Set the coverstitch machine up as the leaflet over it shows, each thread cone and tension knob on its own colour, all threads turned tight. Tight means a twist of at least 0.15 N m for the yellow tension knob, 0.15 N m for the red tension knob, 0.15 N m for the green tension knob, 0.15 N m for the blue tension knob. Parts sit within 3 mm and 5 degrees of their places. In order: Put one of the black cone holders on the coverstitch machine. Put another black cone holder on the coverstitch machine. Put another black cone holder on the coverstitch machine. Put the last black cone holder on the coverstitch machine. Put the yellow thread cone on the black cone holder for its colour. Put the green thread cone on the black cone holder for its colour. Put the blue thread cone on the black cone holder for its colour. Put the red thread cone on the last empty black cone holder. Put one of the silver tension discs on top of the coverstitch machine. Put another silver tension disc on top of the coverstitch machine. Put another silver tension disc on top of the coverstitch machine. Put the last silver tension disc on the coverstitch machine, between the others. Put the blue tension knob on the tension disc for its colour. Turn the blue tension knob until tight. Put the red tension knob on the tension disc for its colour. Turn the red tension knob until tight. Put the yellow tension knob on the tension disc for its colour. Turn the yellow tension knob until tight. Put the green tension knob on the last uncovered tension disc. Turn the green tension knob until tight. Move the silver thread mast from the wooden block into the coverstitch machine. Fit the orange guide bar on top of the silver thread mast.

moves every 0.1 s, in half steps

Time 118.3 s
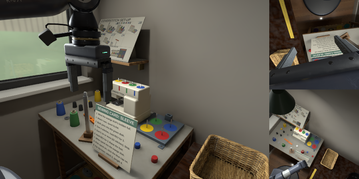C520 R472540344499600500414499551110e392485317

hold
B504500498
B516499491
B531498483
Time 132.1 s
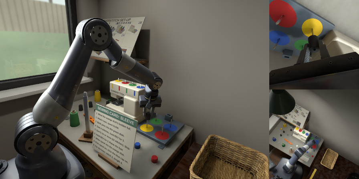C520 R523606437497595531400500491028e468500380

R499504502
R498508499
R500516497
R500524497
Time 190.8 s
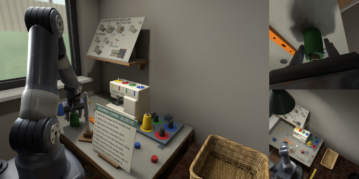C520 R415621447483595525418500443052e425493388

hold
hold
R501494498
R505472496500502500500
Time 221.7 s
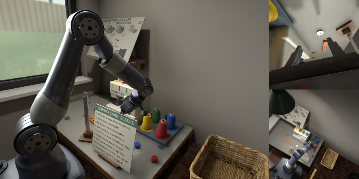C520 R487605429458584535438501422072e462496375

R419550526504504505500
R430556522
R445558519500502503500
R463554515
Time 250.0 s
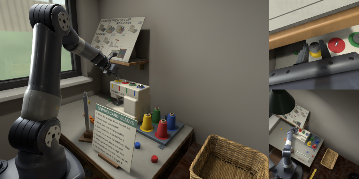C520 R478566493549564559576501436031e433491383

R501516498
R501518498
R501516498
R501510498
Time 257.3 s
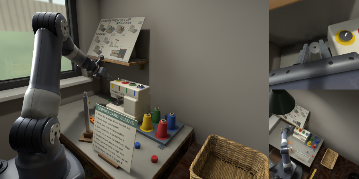C520 R461570503553558562577496437031e427495394

R550428445498498503500
R561444441495498506500
R570460435497500508500
R577478436497502508500
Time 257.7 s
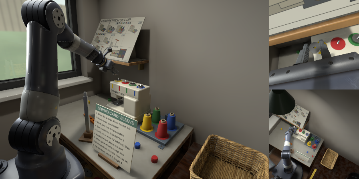C520 R473559492550561561578498438031e430489379

R578490441495502506500
R569500460496504505500
R555510474
R536520490500502500500
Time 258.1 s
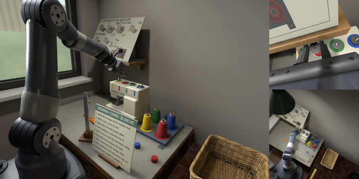C520 R488559483549564559577500436031e433488374

R520526497
R507518500
hold
hold
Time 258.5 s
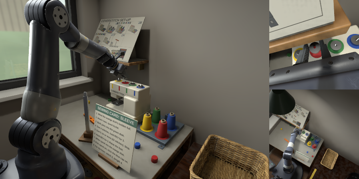C520 R490563483549564559577500436031e435489376

R500502500
R500508500
R500512500502500501500
R501512498
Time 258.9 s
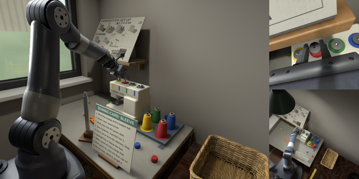C520 R490565483549564559577501436031e435489377

R501514498
R500516497
R500518497
R501516498
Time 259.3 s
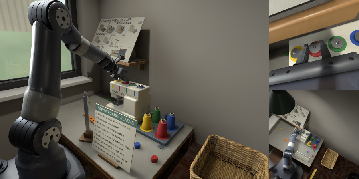C520 R490569483549564559577501436031e436489378

R501512498
hold
R500500497
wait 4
R500500500
hold
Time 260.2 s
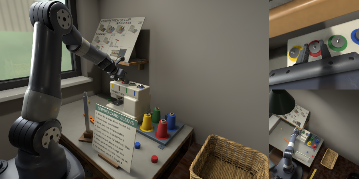C520 R490570483549564559577500436031e436490379

hold
hold
R500500497500500500517
hold
R501500498
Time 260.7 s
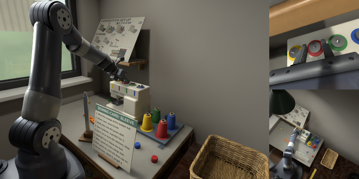C520 R490571483549564559577500436045e436490379

hold
R498488493
R491468483
R487460467501504506500
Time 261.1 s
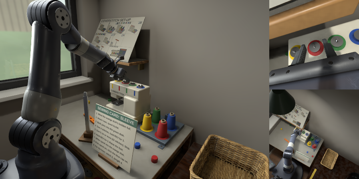C520 R490569482549564559577500436048e435489376

R491468455497510513500
R497482445494512521500
R500496437495516526500
R506506434494518531500
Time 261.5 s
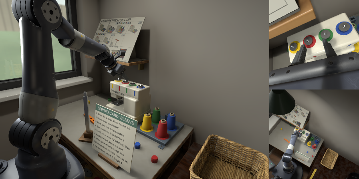C520 R488563470545572553569509429048e432486367

R507514435493518532500
R509520439494518534500
R508522440494518534500
R511526440493518532500
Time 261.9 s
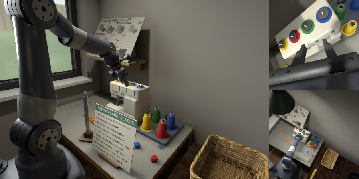C520 R490567458534583545557520421048e432486362

R512528441493518532500
R514530445493516532500
R516532447493516532500
R517534448493518532500
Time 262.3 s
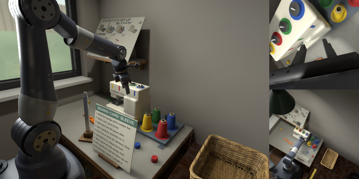C520 R493574445515592537538529412048e435486362

R518534451493518532500
R518534451493516532500
R518536451493516532500
R519536452493518532500
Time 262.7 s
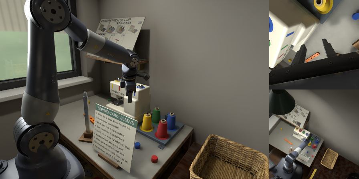C520 R496580435498595532521531407048e442487365

R520536455493518532500
R520536455494516534500
R518536453494516534500
R518534453493516532500
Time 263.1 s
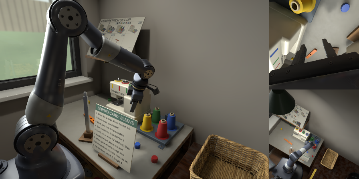C520 R501589424476593529498529404048e453491368

R518536453493516532500
R520538455493516532500
R519538456493516532500
R519536456493516532500
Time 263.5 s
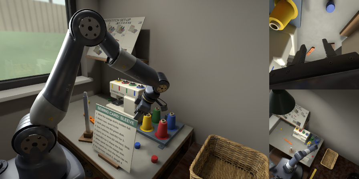C520 R505598414457586528480522404048e467497369

R519538456493516532500
R516542457493516532500
R516546457492514534500
R514550463491514531500
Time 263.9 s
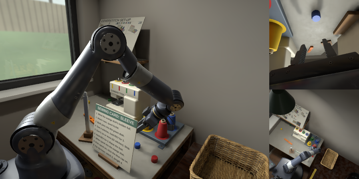C520 R509607405440574530465509407048e483507368

R508554470493512525500
R500556480497508518500
R495554491498504509500
R493540500
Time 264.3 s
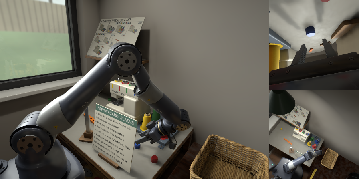C520 R510619400432566532458500409048e494518367

R494518501
hold
hold
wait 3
R499498502
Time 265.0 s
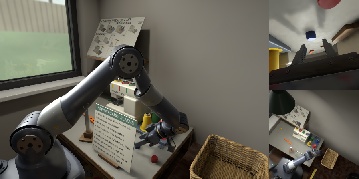C520 R509621400432566532458500409048e495519368

hold
hold
hold
R492522504
R488542509
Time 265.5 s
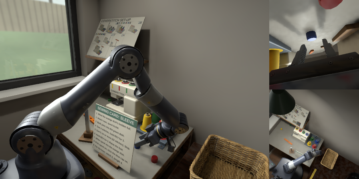C520 R509623401432566532458500409048e495520368

R491536508
R495518504
R497506500
hold
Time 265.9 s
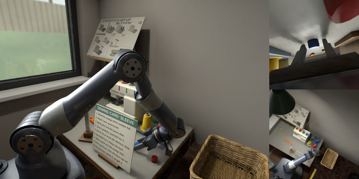C520 R507629402432566532458500409048e497522370

hold
hold
R498498499500500500475
hold
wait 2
